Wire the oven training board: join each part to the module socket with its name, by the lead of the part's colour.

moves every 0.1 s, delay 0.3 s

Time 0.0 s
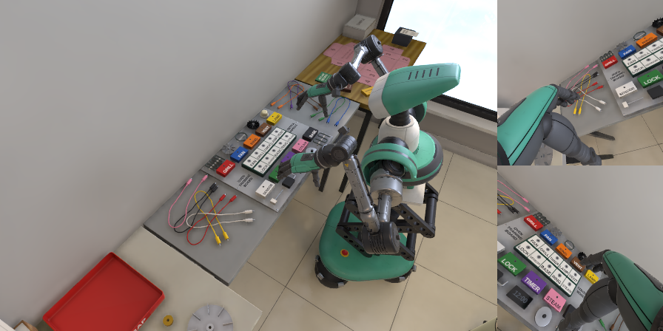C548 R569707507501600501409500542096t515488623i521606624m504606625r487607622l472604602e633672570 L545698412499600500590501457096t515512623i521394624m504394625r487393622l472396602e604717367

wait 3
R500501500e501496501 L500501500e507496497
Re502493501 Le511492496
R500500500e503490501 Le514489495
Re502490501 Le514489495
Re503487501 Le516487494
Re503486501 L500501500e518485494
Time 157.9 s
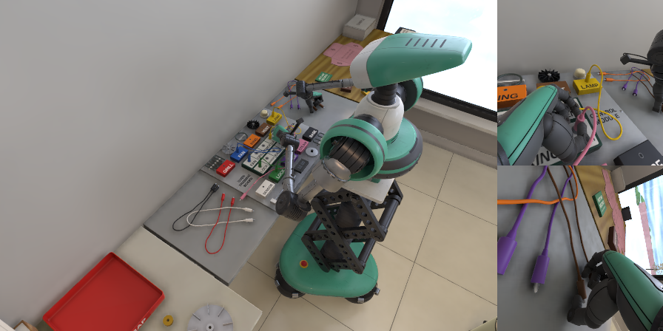C548 R597778600540590481543500590019t517523607i517570607m507544574r490540566l478539559e647710568 L551764540545567559576506436002t519466607i519442608m506455563r490457556l478458551e542736410

R500500499t501505500i501495501 L498502498496499503500
L498503498492499506500
Ri500495500 L499504499
Rt500502500i500495500 L499505499
Ri501495500 L499506499
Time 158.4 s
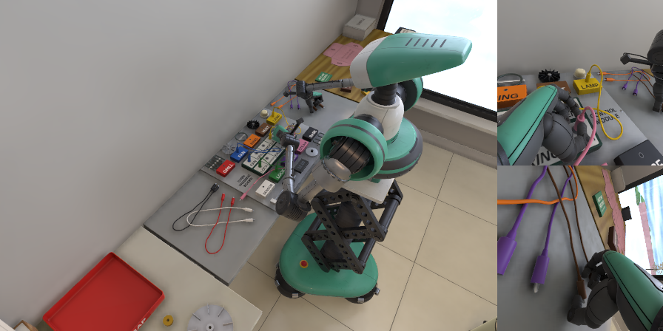C548 R597778600540590481543500590018t517524607i517569608m507544574r490540566l478539559e647710568 L551764540544568559576506436002t519466607i519442608m506455563r490457556l478458551e542736410

Rt500502500i501495500 L499507499
Rt500503500i501495500
Rt500504500i500495500
Rt500502500i499500500
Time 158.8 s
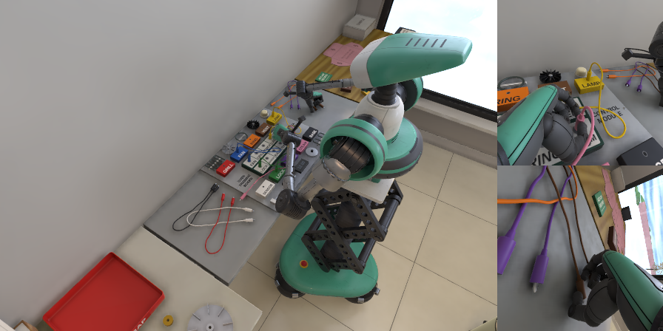C548 R597778599540590481543500590009t518529607i518562608m507544574r490540566l478539559e647710568 L551765540541573555576506436002t519466606i519442608m506455563r490457556l478458551e542736412

Rt500503498i500497498m500500499r500500499
Rt501507496i501494496m500500497r500500497l501500497
Rt502509495i502491495
Rt501505497i501495498m500500497r500500497
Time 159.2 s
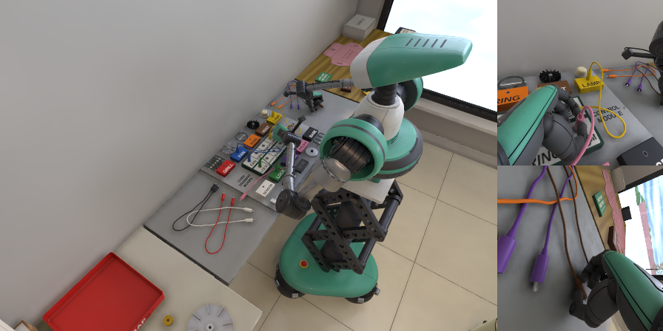C548 R597778599540590481543500590005t517531607i518559608m507544574r490540566l478539559e647710568 L551765540541573555576507436002t519466606i519442608m506455563r490457556l478458551e542736412

R499499500t500503499i500496500m500500497r500500497l501501498
R499496500m500500497l501501498
R499494500m500500497r500500497l500500498
R500495501m500500497l500500498
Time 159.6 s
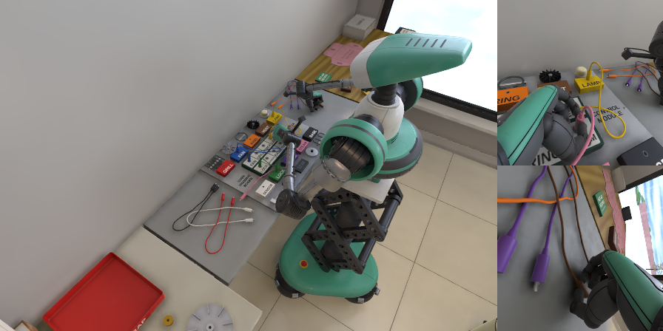C548 R597778599540590481543500590002t518533606i519558606m507544570r490540563l479539556e647710568 L551765540541573555576507436002t519466606i519442608m506455563r490457556l478458551e542736412

Rm500500497r500501497l500500498
R500499500
Rm500501497r500501498l500501498
hold
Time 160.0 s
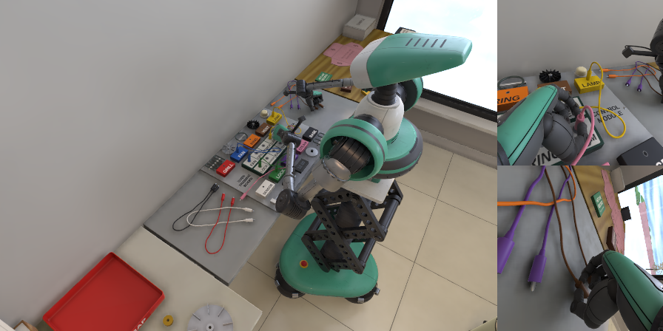C548 R597777599540590481543500590003t517533607i518558608m507544566r490540559l479540553e647709568 L551765540541573555576507436002t519466606i519442608m506455563r490457556l478458551e542736412

L499504498t499489495m500500501r500500501l500500501
Rr499501499l500501499 L499503498t499495497i501504497m500501505r500501502l501501503
R499500500 L499503499496500502500t498501499i499497499m500501509r500501505l501502507
L500502500490500506500t498503500i499495500m500499507r500502505l500501505
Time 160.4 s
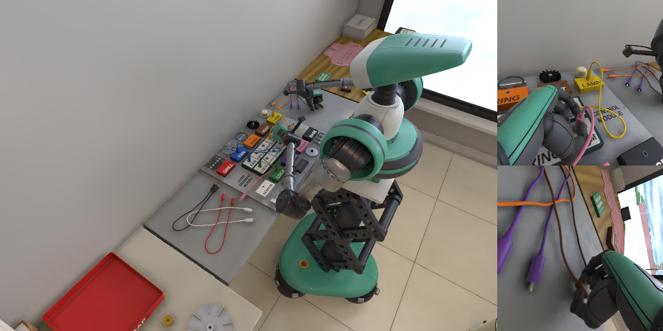C548 R597776599540590481543500590003t517533607i518558608m507545563r490541557l478541551e647709568 L551765540541573555576507436002t519466606i519442608m506455563r490457556l478458551e542736412

L501501500486499508500t498503501i499495501m500500506l500501502
L501499501486499509500t499503501i499496501m500500502r500500502l500500502
L501497501485500509500t500501500m500500502r500500502
L501491501485500510500i499500500m500500501r500500502e492492526
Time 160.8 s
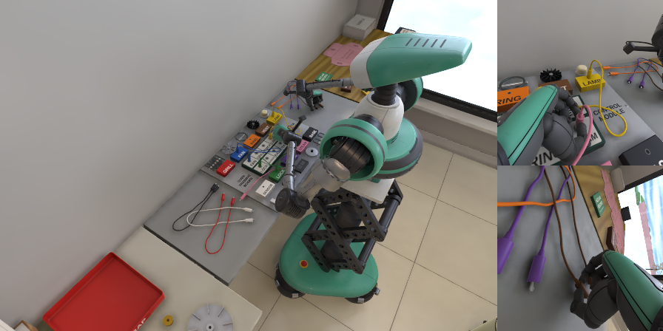C548 R597776599540590481543500590003t517533607i518558608m507545563r490542556l478542551e647709568 L551766540538577551576505435005t518467606i518439607m506456571r490458561l479460557e541736414

L501486501485500510500i500501500r500500502l501500501
L500482501485499510500r500500502
L501485501487500508500
L501491501490500506500r500501501
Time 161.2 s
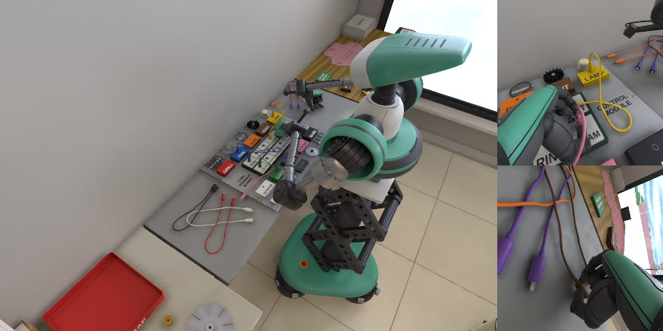C548 R597776599540590481543500590003t517533607i518558608m507545563r490542556l478542551e647709568 L551764540525591532576502435009t517470606i518436608m506456574r490459564l478460558e539733426

L500497500494500504500r500501501
hold
hold
hold
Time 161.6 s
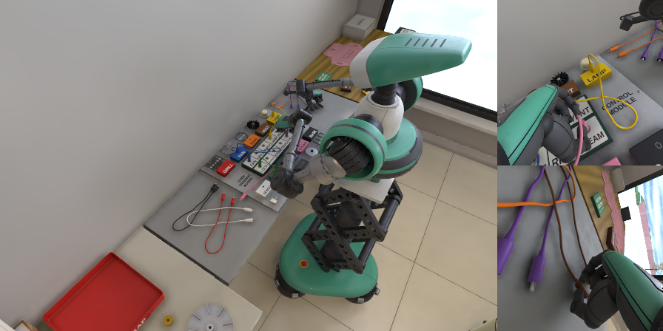C548 R597777599540590481543500590003t517533607i518558608m507545563r490542556l478542551e647709568 L551760539514598517577500436008t517470606i518436608m506456574r490459566l479460559e538731434

L501499501496500503500t500498500i500503500
L501499501493500506500i500502499
L502500502491500507500t501495498i501505497m500500498r500500498l500500499
L502502501491500506500t500496500i501505500m500500501r499500500l500501501
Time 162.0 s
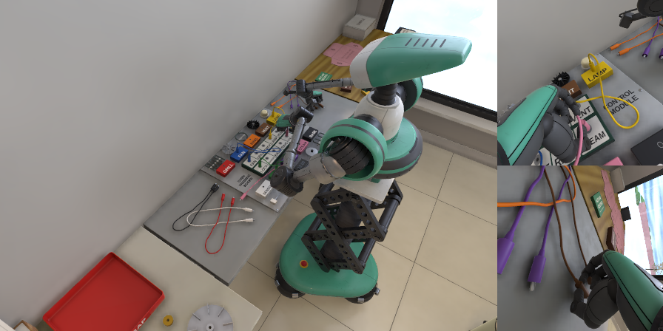C548 R597777599540590481543500590003t517533607i518558608m507545563r490542556l478542551e647709568 L551760539513598516576500436008t517469606i518436608m506456574r490460566l479460559e538731434

L501504500494500504500m500500501r500500501
L500505499r500500501l500500501
L500505498500500501500t500501499i500501499
L500504498t501496497i501506497m500500498r500499498l500499498
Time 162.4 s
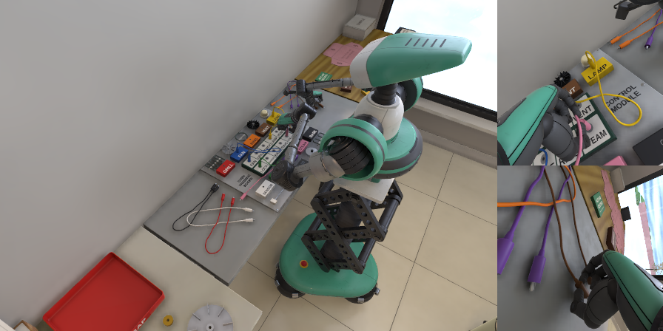C548 R597777599540590481543500590003t517533607i518558608m507545563r490542556l478542551e647709568 L551760539505600505576500436001t518465605i519441607m506456573r490460565l479461559e539729440

L500506498t501496498m500500497r500500497l501500497
L500508499t500498500i500503499m500500497r500500497l501500497
L500511498t500498500i500503500m500500497r500500497l500500498
L500513498t500497500i500504499m500500497r500500497l500500498
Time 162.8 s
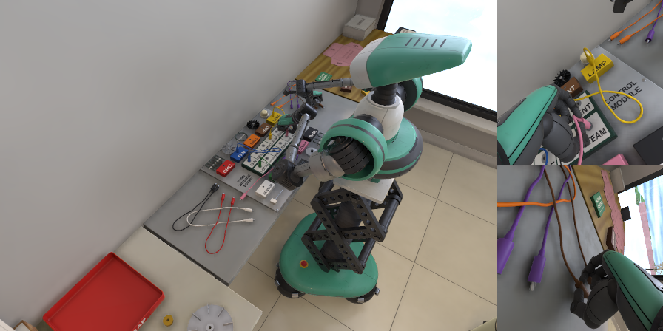C548 R597776599540590481543500590003t517533607i518558608m507545563r490542556l478542551e647709568 L551761539502600504577500436000t518464605i519444607m506456574r490460566l479461559e540729441

Lt501496500m500500497l500499498
L500509499t501495499i501505499m500500497r500499498l500499498
Lm500500497r500499498l500499498
Lm500500497r500499497l500499498
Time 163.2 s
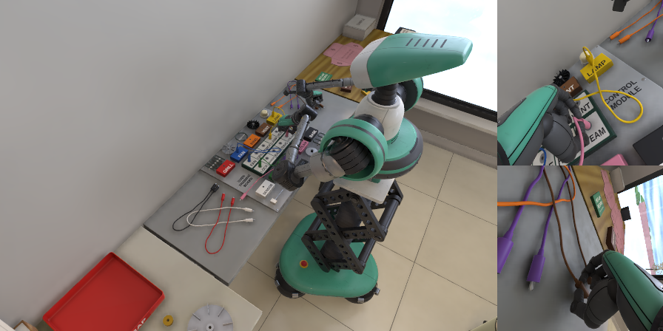C548 R597776599540590481543500590003t517533607i518558608m507545563r490542556l478542551e647709568 L551763539502600504577501436000t518464604i519445606m507456569r490460561l479460555e540729440

Lm500500497l500499498
R496500503t501505497i501494497r500501500 L501506499t500496500i500504499m500500499l500500499
R490500507 L501502499t500502502i499497501m500500504r500500502l500500502e497498500
R484499511t501507496i502492496 L500500498t499507501i498489502m500501508r500501504l501503504
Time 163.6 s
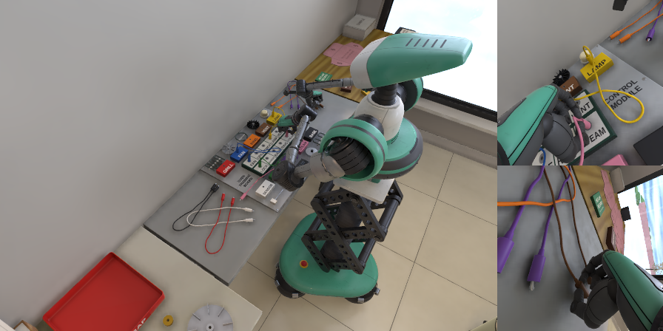C548 R597776599540590481543500590003t517533607i518558608m507545563r490542556l478542551e647709568 L550763539502600504577501436000t518464604i519445606m507456565r490459558l478459553e540729440

R481497513 L497498496t499511503i498487502m500500508l500501504
R484491511 L495493493t500505502i499494502
R491484505 L493486492t500504501i499497500m500500503r500500502l500500502
R498478501501497500500 L491477488i500499500
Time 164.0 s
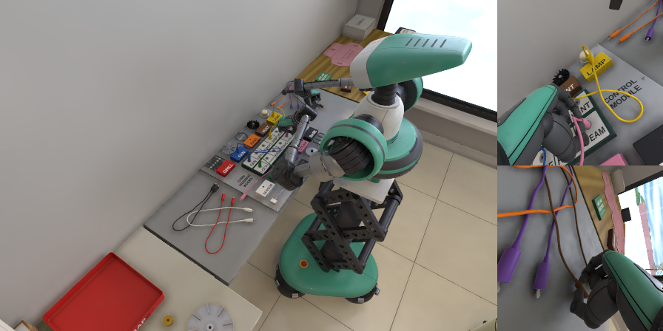C548 R594776602540590481543500590003t518533607i519557607m507545563r490543556l478542551e644710568 L551763538503600504577500436002t517466605i518441606m507457569r490459560l478460554e539729440

R500477499502492500500 L486467482499500499500r500500502l500500502
R500478499503487500500 L482463473497501497500r500500502l500500502
R499481499503483500500 L478464465495502494500
R499480499504481500500 L477474458493503492500r500500502l501500501e481491472
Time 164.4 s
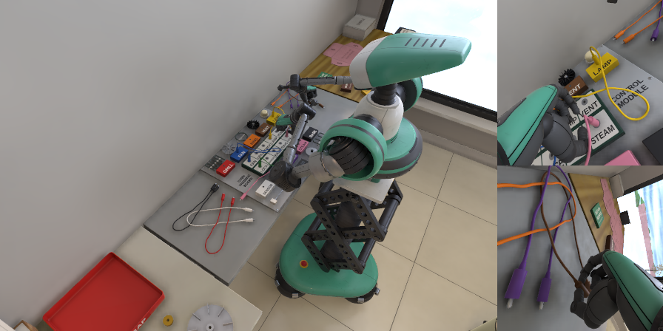C548 R589771605540590482542500591002t517533606i520557607m507545563r490543556l478542551e640709569 L548758535503600503577500436013t517473607i517433608m507457574r490460563l478461558e537728438

R499477499504480500500 L478486453492503492500e483493465
R499473499505480501500 L479497449492503493500
R499468499505480501500 L479503446493503495500
R499462499506481500500 L478505446494502496500
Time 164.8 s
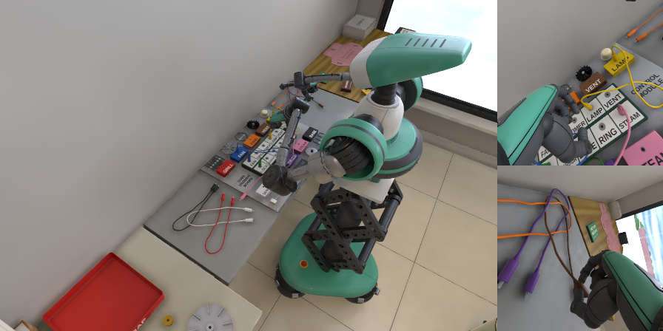C548 R589763605543590495521496598002t517533606i520557607m507545563r490543556l478542551e647704571 L540745522509600498575491434014t517474607i517433608m507457575r490460565l478461559e530725429

R499456500506481500500 L476506447495502498500
R499451500507481500500e522471504 L475506448496502500500
R500447500507482500500 L474507449496501501500
R500444500507483500500 L473508449497500503500
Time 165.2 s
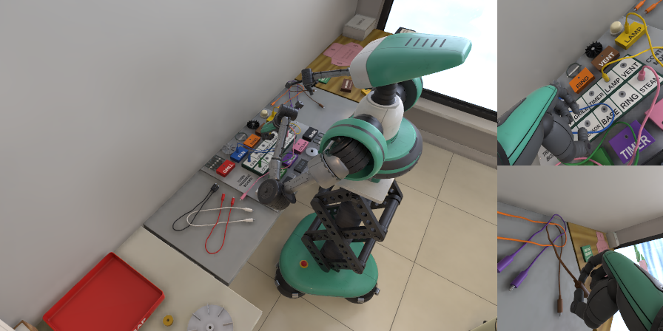C548 R589748605541590516490487599002t517533606i520557607m507545563r490543556l478542551e658695573 L530745498517598487571479433014t517474607i517433608m507457575r490460566l479461560e525722405

R499443501507484499500 L472509450497500504500
R499442501508484499500 L471509451498500506500
R499442501508485499500 L470510452499500507500e509456449
R500442501508486499500t502508496i500492496 L471514455499499509500
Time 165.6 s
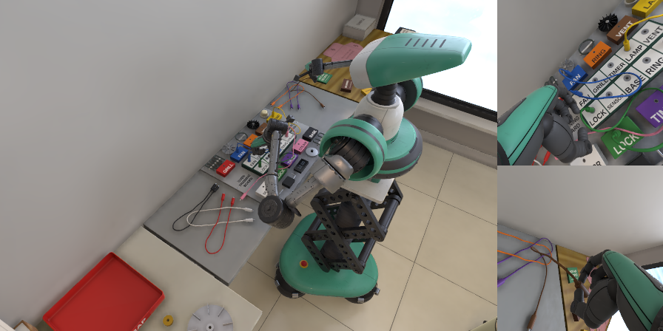C548 R588727606534588534466478591002t517533606i520557607m507545563r490543556l478542551e666684573 L518748478514598483571478433014t517474607i517433608m507457575r490460566l479461560e526713383

R500442501508486498500t502510495i501490495 L473520460499498511500
R500443501508487498500t502511494i502489494 L478527469500498513500
R500443502509488498500t502513493i502488493 L485533479501497514500
R500443502509488497500t502515492i501487492 L492532489501498512500
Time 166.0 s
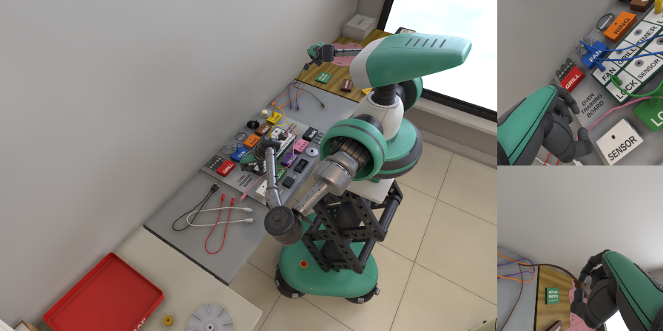C548 R588703607527582550447469579002t518533607i519557607m507545563r490543556l478542551e673676571 L506753459503598482573485434014t517474607i517433608m507457575r490460566l479461560e530697365

R500443502509489496500t503516491i499485491 L497526496500499507500
R500443501508489496500 L499516499500499503500
R500444501508490496500 L500508500
R500444502509490496500i503485490 L501502500500500501500
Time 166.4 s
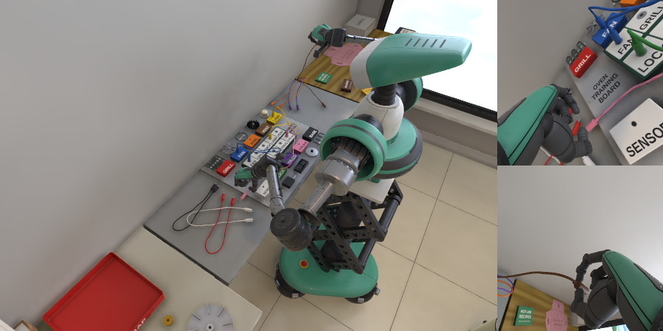C548 R587683608522575562435464566001t517534606i523556607m507545563r490543556l478542551e676672569 L499764452489598483577497436014t517474607i517433608m507457575r490460566l479461560e532695361

R501444502509491495500
R501443502509492494500e481500509 L500499500
R500443502509492493500e475498511
R500444502509492493500e471494509
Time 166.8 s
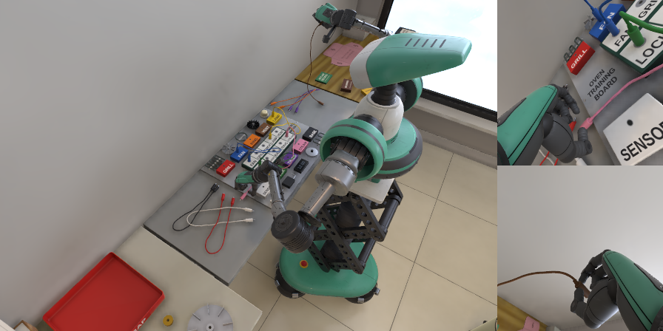C548 R587657609515565575422461550001t518534606i519556608m507545563r490543556l478542551e673671571 L499768452486597482577500436014t517474607i517433608m507457575r490460566l479461560e533698362

R500445502509493492500e468494510
R500444502509493491500e466488508
R501445502510492488500
R501448502511492487500
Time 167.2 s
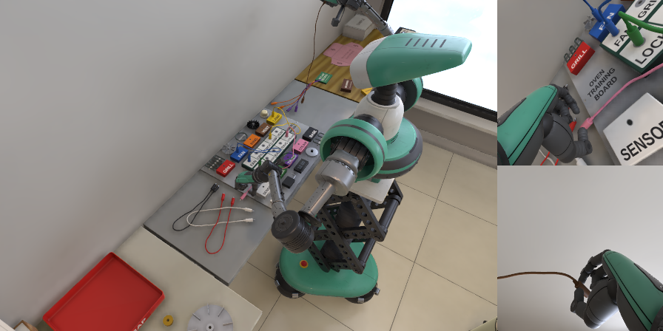C548 R587633611512554583414464536001t518534606i519556608m507545563r490543556l478542551e662670575 L499768452486597482577500436014t517474607i517433608m507457575r490460566l479461560e533697362

R501456502511492485500
R500469501509494488500
R500484500505496493500
hold
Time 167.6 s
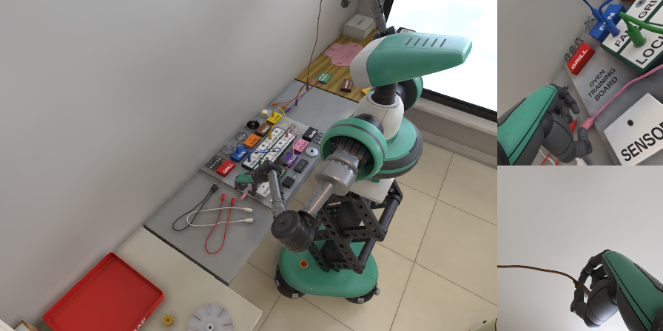C548 R587611612511541591406475522001t518534606i519556608m507545563r490543556l478542551e649662577 L499768452486597482577500436014t517474607i517433608m507457575r490460566l479461560e533698362

hold
hold
hold
R501493500503498494500
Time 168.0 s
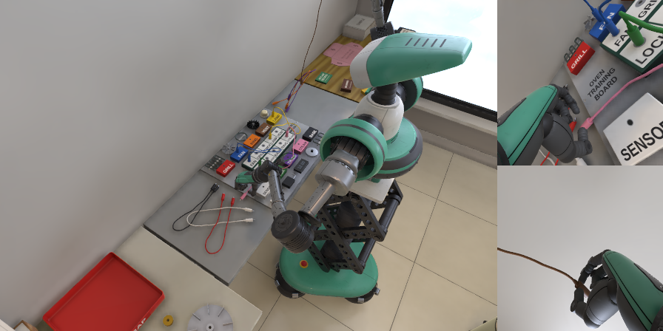C548 R587605612510534593403483516001t518534606i519556608m507545563r490543556l478542551e647660577 L499768452486597482577500436014t517474607i517433608m507457575r490460566l479461560e533697362

R501488501506495487500
R501489500507494486500
R500497500504495490500
R500509500498498494500
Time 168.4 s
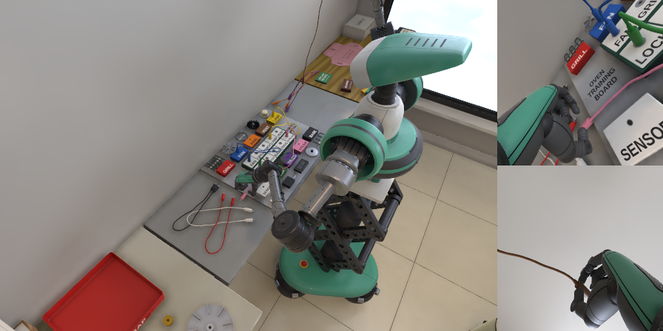C548 R587604612510533594402485516001t518534606i519556608m507545563r490543556l478542551e647660576 L499768452486597482577500436014t517474607i517433608m507457575r490460566l479461560e533697362

R500521501493500497500
R499536501487501498500
R499546501483502498500
R498553500482502498500
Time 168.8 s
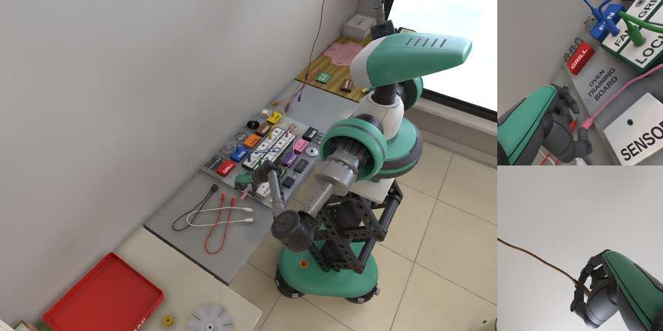C548 R587604612509528596400501509001t518534606i519556608m507545563r490543556l478542551e647659576 L499768452486597482577500436014t517474607i517433608m507457575r490460566l479461560e533697362

R497554499483502498500e517515500
R496555497484502498500t504515492e520513499
R494555495484503498500
R492554493483503498500
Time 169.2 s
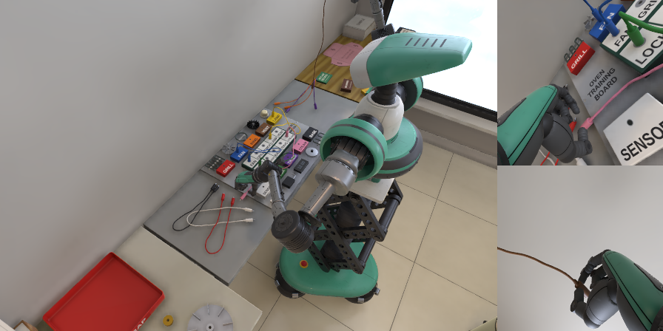C548 R587621612511545588401504510001t518534606i519556608m507545563r490543556l478542551e650664577 L499768452486597483577500436014t517474607i517433608m507457575r490460566l479461560e533697362

R490552491483503499500
R488548487482504499500
R485543484481504499500
R481538479480504500500
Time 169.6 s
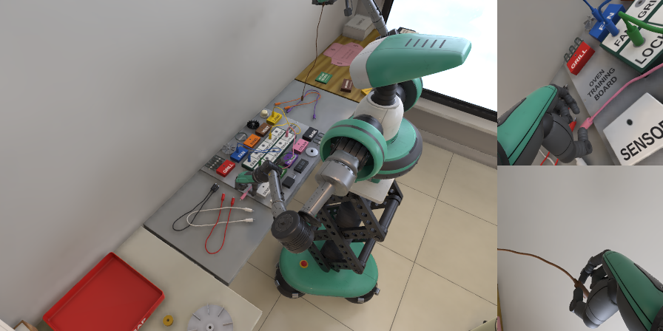C548 R584646610516566574401510513002t519534606i519556607m507545563r490543556l478542551e658670576 L499768452486597482577500436014t517474607i517433608m507457575r490460566l479461560e533698362

R479537476480505500500t501514493i502487492r500501499
R478538473480505500500t501509496i501491495
R477539472481505501500t501507497i501493496
R477540471481506502500
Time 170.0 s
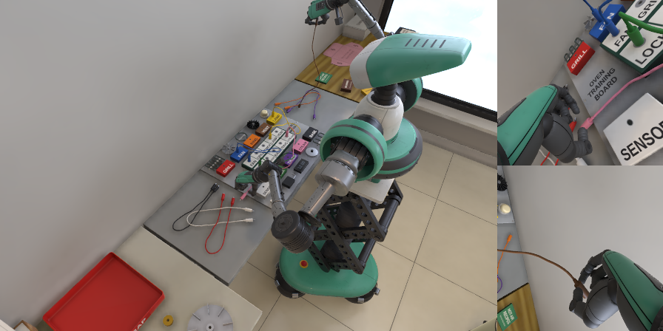C548 R578665602520582553402514515002t519534606i519556607m507545563r490543556l478542551e654674577 L499768452486597482577500436014t517474607i517433608m507457575r490460566l479461560e533698362

R477541471482506503500
R478542471483505503500
R478542470483505504500
R479542470483505504500
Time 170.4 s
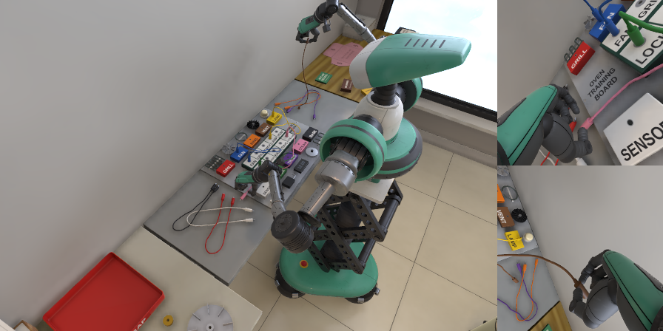C548 R569681590522594528403517519002t519533607i519556608m507545563r490544556l478542550e650679577 L499768452486597482577500436014t517474607i517433608m507457575r490460566l479461560e533698362

R479542470483505505500t501508496i501492496e502515497
R479542470484505506500t501510495i502491495
R480542470484505507500t501512494i502489494
R480543470484504507500t501513493i502488492
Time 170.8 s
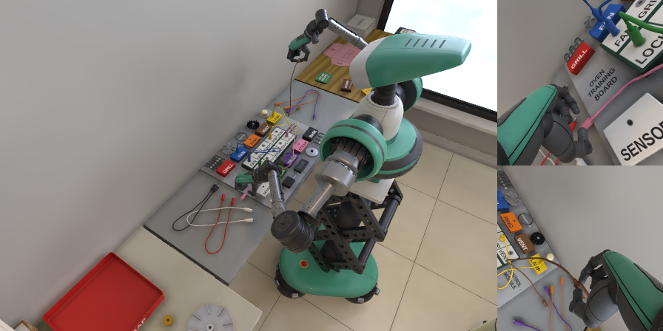C548 R561696578518598506404517522002t519533607i519556608m507545563r490544556l478542550e649685577 L499768452486597482577500436014t517474607i517433608m507457575r490460566l479461560e533698362

R480542470485504508500t502515492i500486491
R480543470485504508500t503516491i502485490
R482543470485504509500i503486491
R483541471485503509500
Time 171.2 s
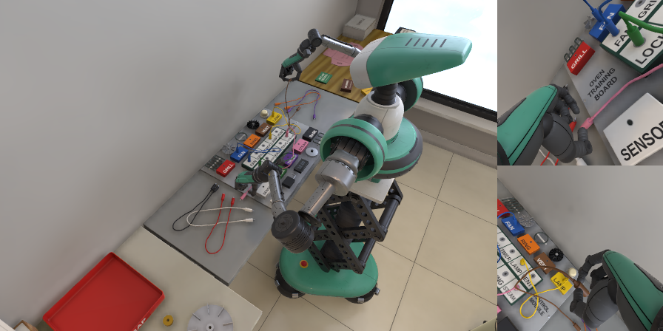C548 R552714565509598483404513525002t518533607i520556608m507545563r490544556l478542550e650692575 L499768452486597483577500436014t517474607i517433608m507457575r490460566l479461560e533698362

R485537473485503510500
R487532478485503511500
R489529482485503512500
R492531486485502512500e510515490
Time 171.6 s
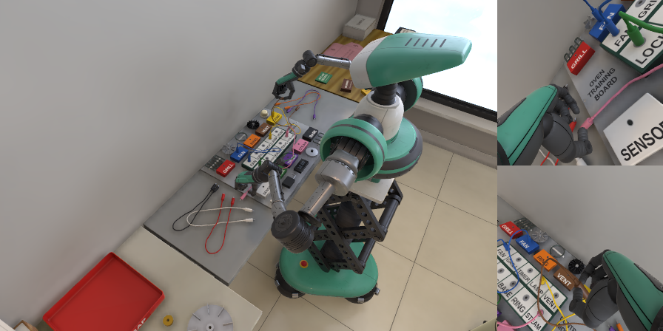C548 R543731552497593463404508528002t520534607i519556607m507545563r490544556l478542550e652701572 L499768452486597482577500436014t517474607i517433608m507457575r490460566l479461560e533698362

R495535488485500511500
R497539493486500510500t501514493i503487492
R498540497487500509500t501516491i503486490
R500533499492501507500t501514493i503487492
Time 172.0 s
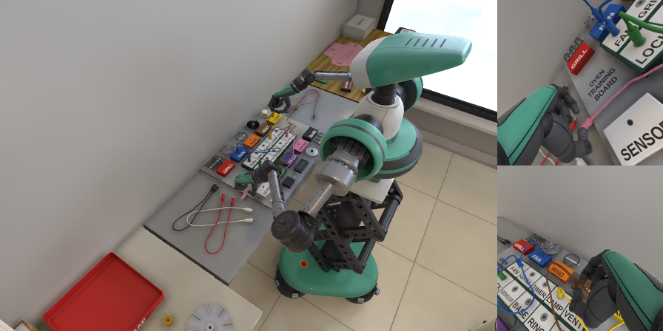C548 R538745543480579442405498530002t520534607i519556607m507545563r490544556l478542550e656710567 L499768452486597483577500436014t517474607i517433608m507457575r490460566l479461560e533697362

R501524500t501515492i503486491
R501512500499500501500t500517490i503485491
R500504500500500500500t500513493i503488494
Rt499508496i501492496
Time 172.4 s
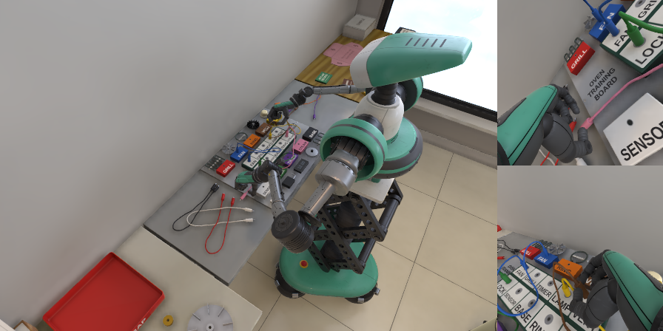C548 R536758541471567432405492531002t519534607i519556607m507545563r490544556l478542550e657717561 L499768452486597482577500436014t517474607i517433608m507457575r490460566l479461560e533697362

hold
hold
hold
R501503500
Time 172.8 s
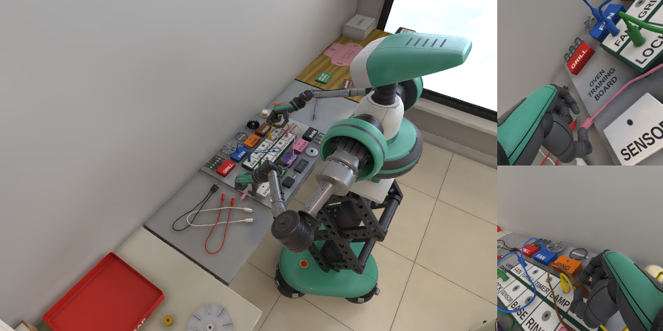C548 R536760541471567432405491531002t518534607i518556608m507545563r490544556l478542550e656718560 L499768452486597482577500436014t517474607i517433608m507457575r490460566l479461560e533697362

R503506500
R504508499
R503507499
hold
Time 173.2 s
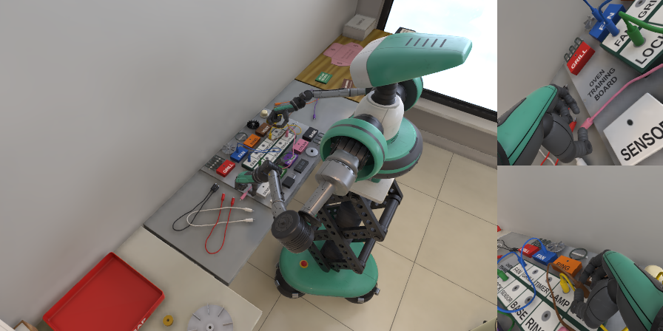C548 R537761541471567432405492531002t518534607i518557608m507545563r490544556l478542550e657718560 L499768452486597482577500436014t517474607i517433608m507457575r490460566l479461560e533697362

R501501500
hold
hold
R500500500
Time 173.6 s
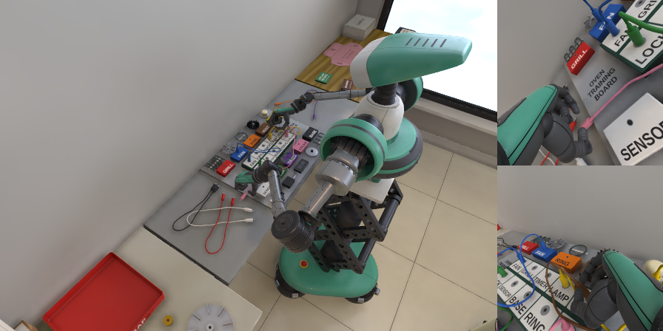C548 R538763541471567432405492532002t517534607i518557608m507545563r490544556l478542550e657719560 L499768452486597482577500436014t517474607i517433608m507457575r490460566l479461560e533697362

R500501500 L499503499
R500502500t501507497i502493497 L496508496
R499503499 L495513495
R497505499i501493497 L497516496
R497505499 L499515498
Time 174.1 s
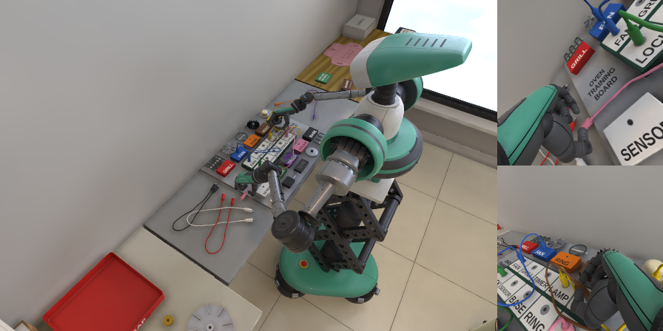C548 R538764541471567432405491531002t517534607i519557608m507545563r490544556l478542550e657719559 L498770451486597482577500436014t517474607i517433608m507457575r490460566l479461560e534698362

R497505499t501506497 L500511499
R499504501 L500506500
R501503502t500507497
R502502504t500508496i501492496
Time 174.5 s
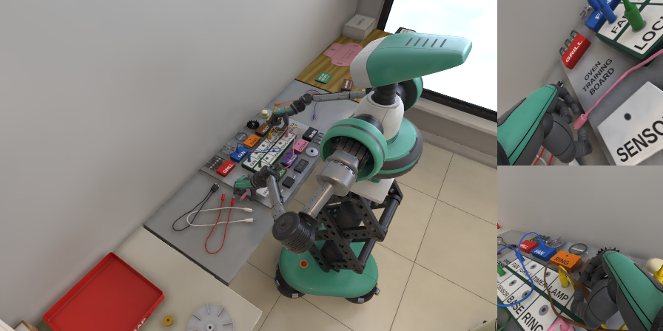C548 R537765540471567432405491531002t518533607i518557608m507545563r490544556l478542550e656720559 L497775450486597482577500436014t517474607i517433608m507457575r490460566l479461560e534700362

R503502506t500509496i502491495
R504502508t500510495i502490495
R504502509t500511494i502489494
R504502508t500513494i502488494
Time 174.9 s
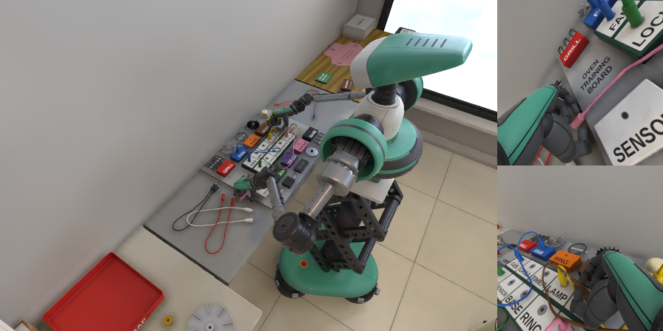C548 R537766541471567432405491531002t518533607i518556608m507545563r490544556l478542550e656720559 L497776450486597483577500436014t517474607i517433608m507457575r490460566l479461560e535700362

hold
hold
Rt499513493i502488493
hold
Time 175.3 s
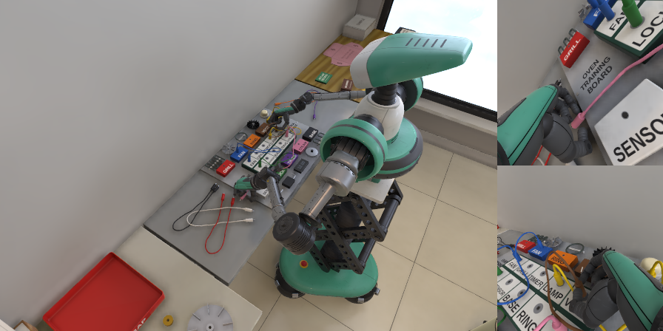C548 R538765543471567432405491531002t520533607i519557608m507545563r490544556l478542550e657720559 L497776450486597483577500436014t517474607i517433608m507457575r490460566l479461560e535700362

hold
hold
hold
R499502504507501498500 Lt500498500i500503500
